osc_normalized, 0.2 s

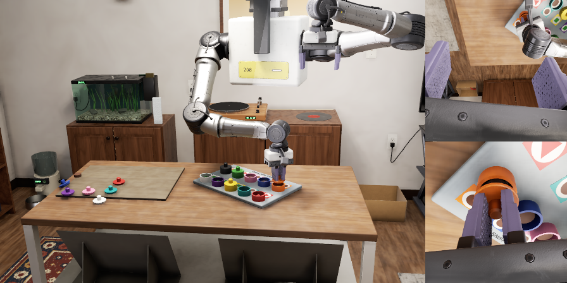R 341 129 73, 0 0 -100, 59 -81 0, 15. L 448 280 502, 0 0 -100, 0 -100 0, 94. Base. Camera 1875 496 705, -88 -36 -30, -37 93 -3

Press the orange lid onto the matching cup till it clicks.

[-0.001, -0.007, -0.036, 0.000, 0.000, 0.000, 0.83, 0.000, 0.000, 0.000, 0.000, 0.000, 0.000, -1.00, 0.000, 0.000, 0.000]
